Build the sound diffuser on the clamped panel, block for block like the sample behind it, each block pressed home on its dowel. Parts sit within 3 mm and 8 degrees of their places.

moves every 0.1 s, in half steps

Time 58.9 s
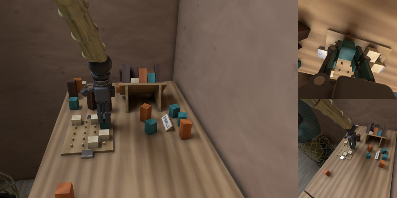C528 R457629456500600500515500401042e434476386

hold
hold
R499486502500500500512
R498458503e486484471
R489436519500504500500e479474476
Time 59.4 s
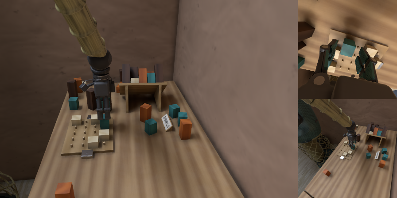C528 R457624456500600500515500401062e432474383

R475430543500508500500e474464508
R466444572500516500500e475462548
R456468593499526502500e477470581
R453486600499534502500e477478602
R453496600502536501500e476484606
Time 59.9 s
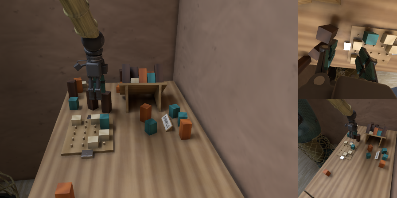C528 R446612478500600499492499400062e426465398

R455500594502538501500e475488601
R456502590502538501500e472492597
R458502589502538501500e470494593
R459500587500536500500e467494590
R460500583500536500500e465498586
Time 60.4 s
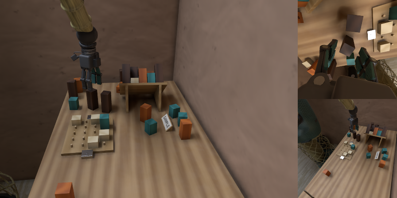C528 R436612500500600499461500408062e417463425

R459500585502538501500e461500581
R460500583502538501500e460502578
R460500583502536501500e458504577
R459500585502536501500e456506576
R458500586500536500500e455508575
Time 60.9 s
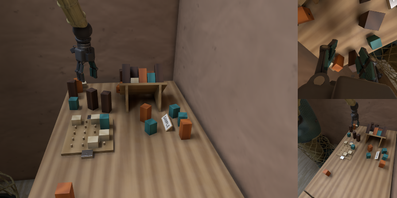C528 R425613523500600500432500427062e406464447

R457500588500536500500e452512576
R455502592503538499500e450514575
R453504595503538499500e448520576
R454508598502536501500e447528578
R456526593500528500500e455540578
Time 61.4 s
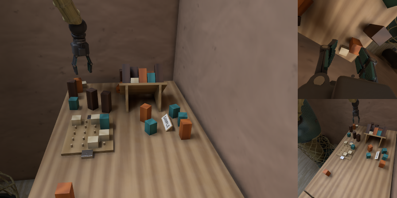C528 R411614550500600500410500457062e392469468

R462552579500520500500
R473566556502512501500
R489560528
R497540510
R498518499
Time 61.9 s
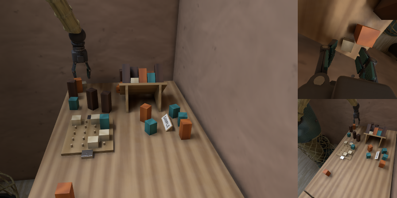C528 R406628561500600500407500464062e387481482

R501504498501500498500
hold
hold
R501518498
R503536499
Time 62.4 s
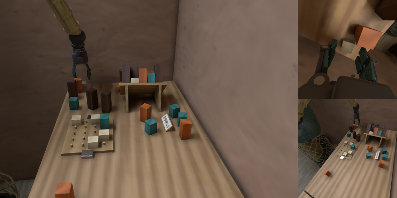C528 R407630561500600500407500464062e387482483

R502544501e513532514
R502538501500500500486
R500526500
R500514500
R499506502
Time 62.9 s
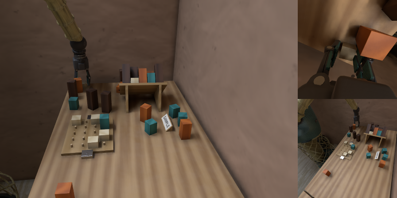C528 R407638561500600500407500464048e389488486

hold
hold
R501500498500500500460
R501500498500500500460
R498500499500500500460
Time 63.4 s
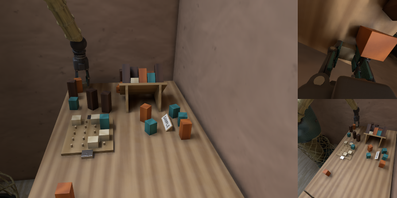C528 R407638561500600500407500464037e389488486

R498500499500500500462
R500494500
R500470500
R500440500
R499412497e493444464
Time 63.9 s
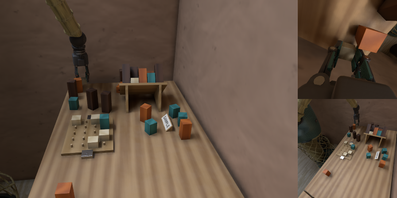C528 R407630561500600500407500464037e387484484

R499398493e493436455
R506402469500496500500e498430443
R509418443499492502500e506432432
R513446417499482502500e520442424
R517470401500472500500e531452421
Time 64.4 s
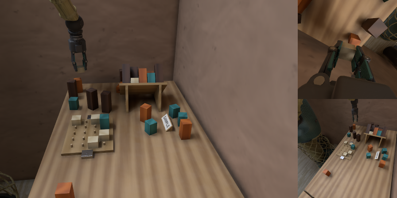C528 R409609547500600501411501455037e388466468

R519488394498466499500e537460422
R519496394497464501500
R517500397497464501500
R519500398498464499500
R518500400498464499500e536482421
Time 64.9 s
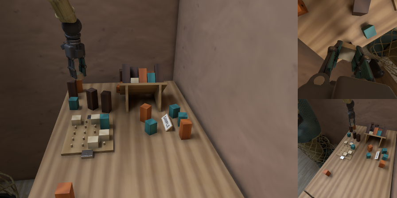C528 R414608518500600500430501428037e397457447

R515498405500464500500
R517500406500462500500
R517500406498462499500
R516500408498464499500e532492419
R516498408497464501500e532496415
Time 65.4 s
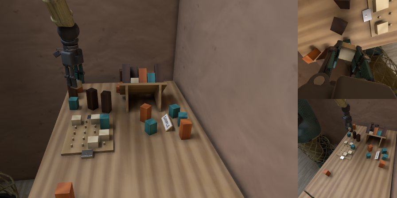C528 R419608493500600501459501409037e406453425

R518500404497464501500e527496412
R518500404498464499500e524498410
R517498401498464499500e520498403
R517498397498464499500e516500399
R519500394498464499500e515504393
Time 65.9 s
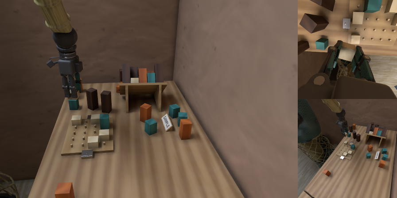C528 R423608469500600501489501401037e413453399

R519506394498466499500e512508394
R517520397498470499500e512514410
R515540405498474499500e515520437
R514566432498484499500e525524496
R508586461e534528554
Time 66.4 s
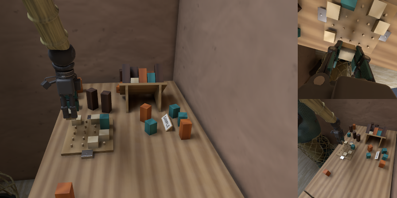C528 R427619442500600501515501401037e418458379

R504580484e531526575
R501558498e521520567
R498528499
hold
hold
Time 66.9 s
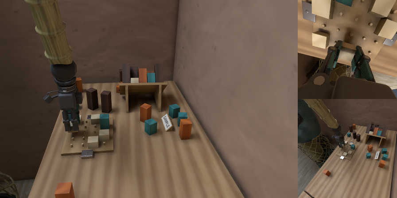C528 R428629441500600500515500401037e423462392

hold
hold
hold
R501506503
R501514503500498500500
R502518501
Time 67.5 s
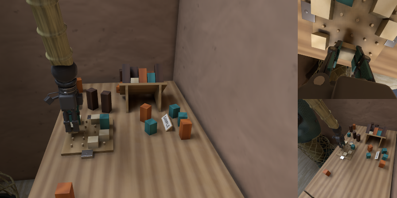C528 R428631442500600500516500401037e424463394

R500518500
R498520499
R499522502e507512527
R499518502
R499518502
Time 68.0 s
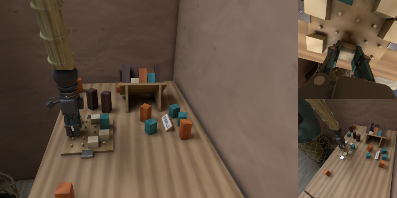C528 R428635441500600500516500401037e425465398

R499520502
hold
R499508502
R499496502
R497494501
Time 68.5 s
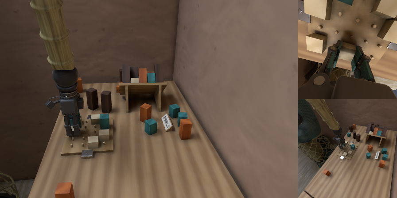C528 R428635441500600500516500401037e425465399

R497492501
hold
hold
R499492502500500500513
hold
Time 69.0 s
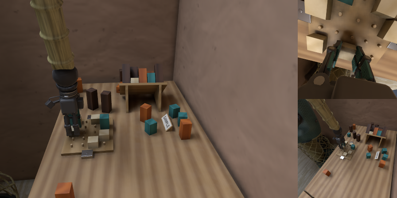C528 R428635442500600500516500401048e425465400

hold
hold
R499488502500500500512
R496464507e491486456
R491448525
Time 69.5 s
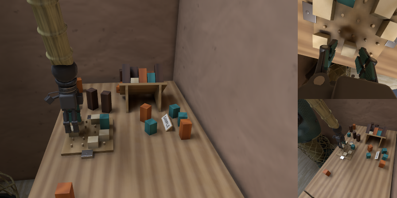C528 R427629443500600500515500401062e423463395

R481448549500502500500
R474460577500506500500e483484530
R469476595500508500500e490494559
R466488600502508501500e491500576
R466494600502506501500e490504582
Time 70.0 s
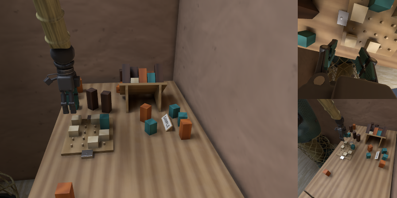C528 R420622465500600500510500401062e419459404

R466496600502506501500e489508579
R466496600502508501500e489510576
R465498598502508501500e487512575
R468498597500508500500e486512573
R472502585
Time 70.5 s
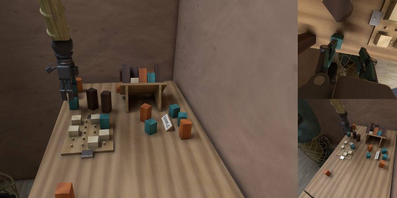C528 R411621491501600499503499400062e415461425

R478506563502504501500
R486506536
hold
R499500502
hold
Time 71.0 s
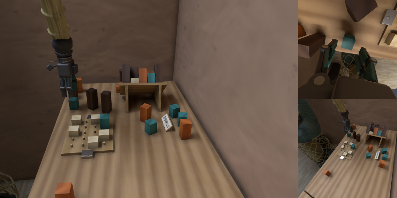C528 R409622498500600500502500400062e413463433

R500500500
R502510501
R503528502500498500500
R503540502e509524528
R502542504e508526530
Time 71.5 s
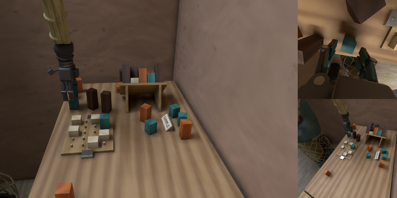C528 R409627498500600500503500400062e415466437

R502534501500500500486e503518527
R500522500e501512519
R498512499e500506512
hold
hold
hold
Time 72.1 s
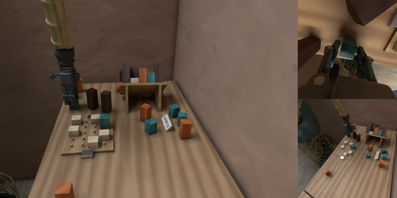C528 R409632498500600500503500400048e415469441

R500498500500500500460
R500500500500500500460
R500500500500500500460
R500500500500500500490
R501486498500500500490
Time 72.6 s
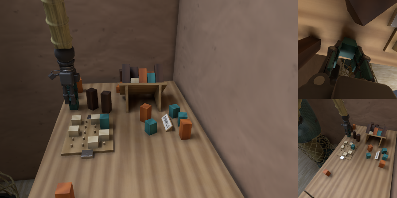C528 R409632498500600500503500400037e415469441

R505462491500500500490
R520444470
R538442441500498500500e519470398
R553454420500494500500e526480381
R560466410500494500500e526486381
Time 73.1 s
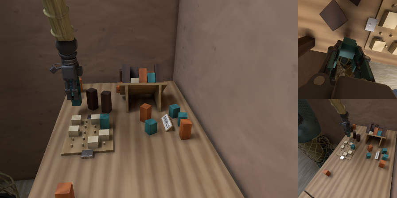C528 R419619485500600501506501400037e418462420

R561474408498494499500e521494386
R560474410498494499500e517496385
R560478407498492499500e512500385
R562478407498492499500e508504385
R563480405498494499500e504508385
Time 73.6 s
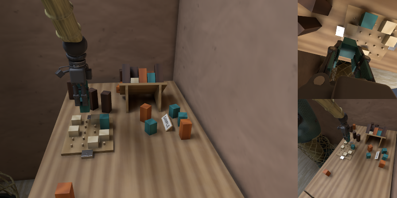C528 R435613460500600501512501401037e423462388

R562482407498494499500e499512389
R553492420e498514411
R540506442498498499500e501514445
R523510467e503508479
R510506487e502502497
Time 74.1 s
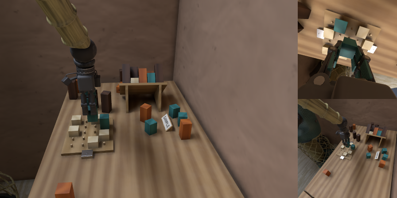C528 R446613444500600501515501401037e423466367

Re501500503
hold
hold
R502508501500498500500
R501518503
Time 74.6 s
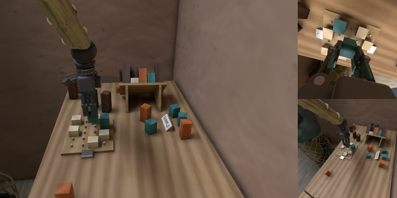C528 R446614444500600500515500401037e424466367

R499536502
R499550502e522518533
R500550500e522520531
R500540500e517516526
R500528500e511512520
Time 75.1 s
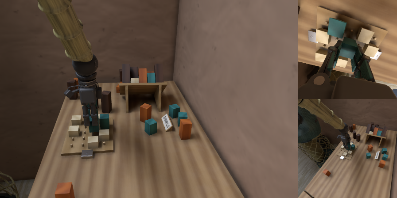C528 R446626444500600500515500401037e429470375

R499520502e509510517
R497520501e508508514
R500522500e509508517
R500518500e508508514
R500518500e508510514
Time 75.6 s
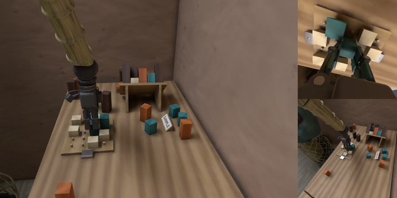C528 R446629444500600500515500401037e431472378

R500522500e508510514
Re506510513
R500510500
R498498499
R498494499
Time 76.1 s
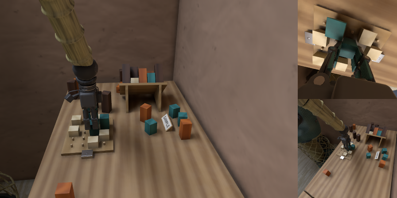C528 R446629444500600500515500401037e430472379

hold
hold
R500494500500500500513
hold
hold
hold
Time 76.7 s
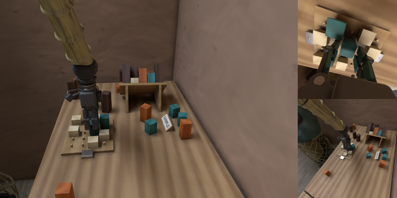C528 R446629444501600500515500401050e430471379

R501486503
R502462504e488490465
R517444510
R544442520500498500497
R571456533499494502500e511516481
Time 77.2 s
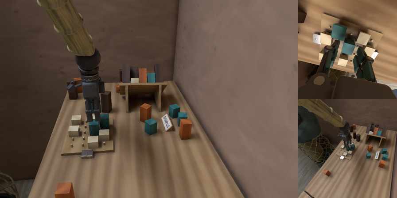C528 R450618446501600500516500401047e428470372

R590478544499492502500e528534500
R598494546500490500500e535544515
R598500546501490498500e536546525
R597502548501490498500e535546531
R597504548501488498500e535548536
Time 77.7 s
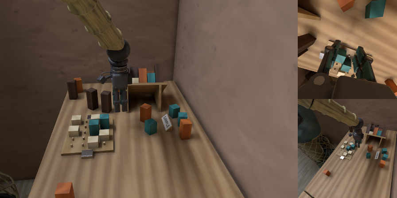C528 R476616458499600500524500403047e436481375

R597506548501488498500e535550540
R598504546501488498500e533550544
R598504546499488497500e531552547
R597504548499488497500e529554551
R597504548501488498500e527554554
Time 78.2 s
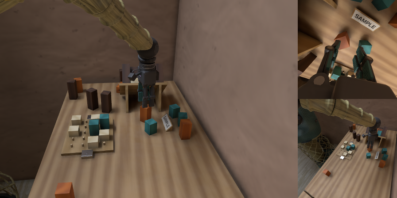C528 R502617471499600500535500406047e445495387

R597506548501490498500e525558558
R598508546500490496500e523562564
R595512547500490496500e520566569
R582516542e516564564
R557522530501496498500
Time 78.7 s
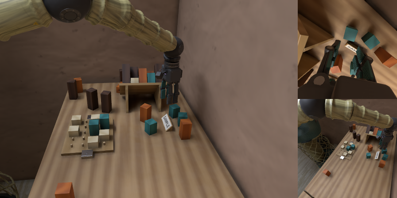C528 R527619483499600500543500410047e451513404

R532520516
hold
hold
hold
R499500502
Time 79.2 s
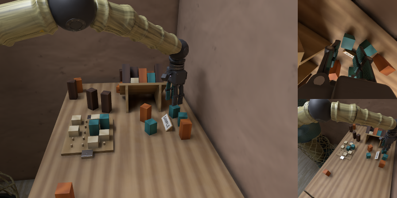C528 R532622485500600500544500410047e452517408

R500510504
R499528506
R499540506
R500540504
R501532503
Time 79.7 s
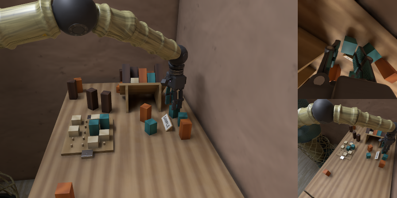C528 R532629487500600500544500410047e453521411

R500522500
R499510502
R497504501
hold
hold
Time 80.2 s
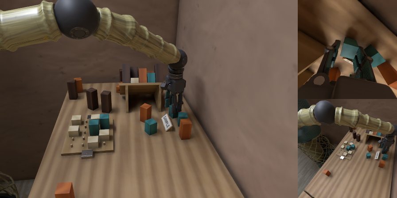C528 R532633487500600500544500410047e453523412

R500498500500500500460
R500498500500500500460
R499498502500500500460
R497498501500500500490
R498484499500500500490
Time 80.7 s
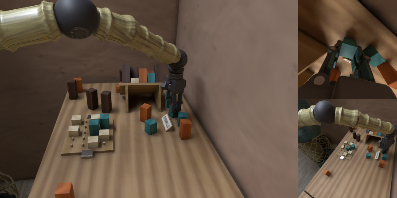C528 R532632487500600500544500410037e453523412

R500454500500500500490e497478489
R492424498e491456479
R478406494e487438470
R453410485500502500500e482422455
R426430476500504500500e478414441
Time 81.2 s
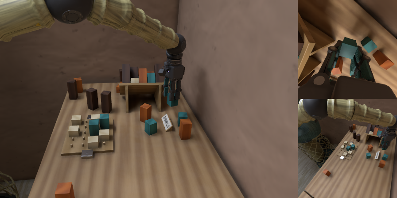C528 R527614485500600501543500410037e450510404

R406458467500508500500e477420436
R397480467499510502500e475430440
R394494465498510503500e474440444
R391496465499510502500e471444449
R390498463499510502500e469446453
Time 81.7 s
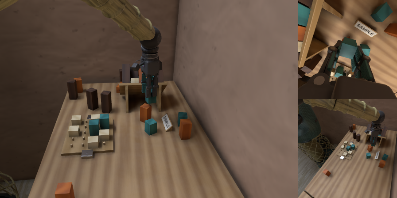C528 R500608476501600501536500407037e443490388

R390498463499510502500e469448457
R392498464499512502500e468450463
R392498464498512503500e466452467
R390498463498512503500e466452471
R392498464499512502500e464452475
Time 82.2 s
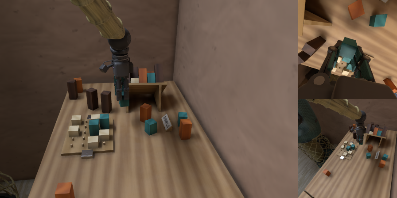C528 R471608465501600500526500403037e434476378

R392498464499510502500e462454478
R392498464499510502500e462454483
R392502464499510502500e462456490
R395510466499510502500e466460499
R411520470
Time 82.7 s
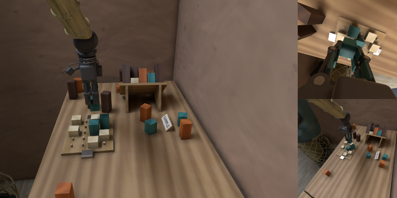C528 R443608455501600500516500401037e423464375

R441528482
R468528491499502502500
R489516496
hold
hold
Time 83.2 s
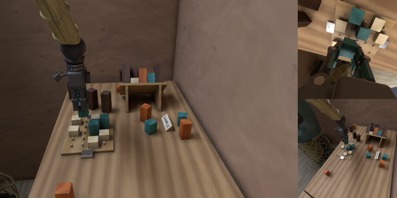C528 R434613452500600500515500401037e422461379

hold
R499508502
R499518502
R500536500e518516522
R502548501
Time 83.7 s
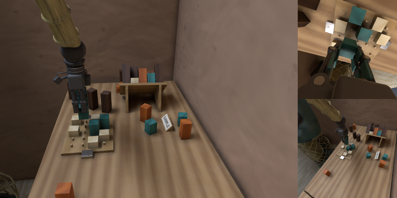C528 R434617453500600500515500401037e423463382

R502550501
R499540502
R497528501
R498522499
R498520499e510512510
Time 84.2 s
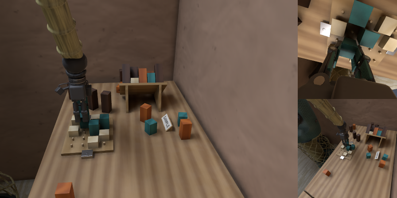C528 R434627453500600500515500401037e427467391

R500520500e510512510
R500518500
R500518500
R499520502500502500500
hold
